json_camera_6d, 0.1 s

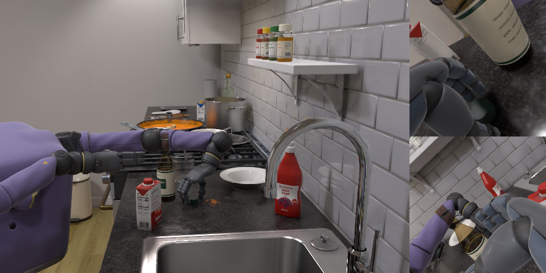R -239 58 1254, 43 -5 90, 90 10 -43, 83, tips 17 -12 104, 26 92 107, 7 92 107. L -37 197 1312, -4 98 20, 76 -10 64, 47, tips 17 -8 106, 26 -71 107, 7 -71 107. Camera 494, -1 -98 -22
{"right": {"position": [-0.239, 0.058, 1.254], "rotation": [0.066, -0.994, -0.086, 0.899, 0.097, -0.427], "gripper": 0.083, "thumb": [0.017, -0.012, 0.104], "index": [0.026, 0.092, 0.107], "middle": [0.007, 0.092, 0.107]}, "left": {"position": [-0.037, 0.197, 1.312], "rotation": [-0.650, -0.176, 0.740, 0.759, -0.096, 0.644], "gripper": 0.047, "thumb": [0.017, -0.008, 0.106], "index": [0.026, -0.071, 0.107], "middle": [0.007, -0.071, 0.107]}}

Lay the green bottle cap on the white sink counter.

{"right": {"position": [-0.240, 0.058, 1.254], "rotation": [0.066, -0.994, -0.087, 0.899, 0.096, -0.427], "gripper": 0.083, "thumb": [0.017, -0.012, 0.104], "index": [0.026, 0.092, 0.106], "middle": [0.007, 0.092, 0.107]}, "left": {"position": [-0.037, 0.177, 1.308], "rotation": [-0.663, -0.174, 0.728, 0.748, -0.097, 0.657], "gripper": 0.052, "thumb": [0.016, -0.006, 0.106], "index": [0.026, -0.073, 0.107], "middle": [0.007, -0.073, 0.107]}}
